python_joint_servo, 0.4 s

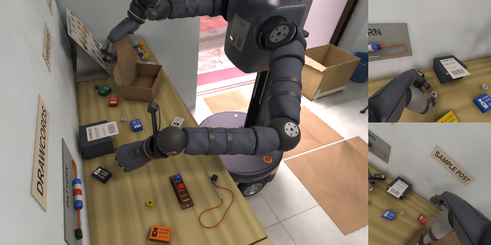R joints 90 -2 -63 76 46 -103 64, 588 86 229, 0 0 -100, 100 0 0, 96, tips 15 -12 123, 21 106 124, 4 106 125, -13 107 122, -28 104 102. L joints 45 55 -35 79 87 -54 20, 639 334 42, 3 -59 -80, -100 -6 0, 4, tips 15 -32 124, 16 -59 125, 7 -44 65, -10 -40 58, -21 -39 52. Torso joints 472. Base. Camera 625 848 628, -23 -70 -68, -95 30 1
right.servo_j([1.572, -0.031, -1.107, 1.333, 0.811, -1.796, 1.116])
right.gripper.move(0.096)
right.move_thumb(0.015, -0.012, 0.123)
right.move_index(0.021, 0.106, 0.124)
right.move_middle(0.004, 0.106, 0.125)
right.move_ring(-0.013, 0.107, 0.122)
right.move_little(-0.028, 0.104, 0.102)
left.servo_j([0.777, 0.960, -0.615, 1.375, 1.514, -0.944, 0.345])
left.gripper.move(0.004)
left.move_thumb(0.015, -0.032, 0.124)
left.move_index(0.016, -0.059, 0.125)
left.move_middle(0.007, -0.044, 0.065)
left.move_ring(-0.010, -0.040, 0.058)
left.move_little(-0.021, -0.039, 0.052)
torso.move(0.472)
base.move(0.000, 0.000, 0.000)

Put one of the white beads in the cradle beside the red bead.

left.servo_j([0.820, 1.086, -0.680, 1.545, 1.295, -1.035, 0.448])
left.gripper.move(0.000)
left.move_thumb(0.016, -0.042, 0.121)
left.move_index(0.018, -0.049, 0.122)
left.move_middle(0.007, -0.045, 0.062)
left.move_ring(-0.010, -0.041, 0.056)
left.move_little(-0.021, -0.040, 0.051)
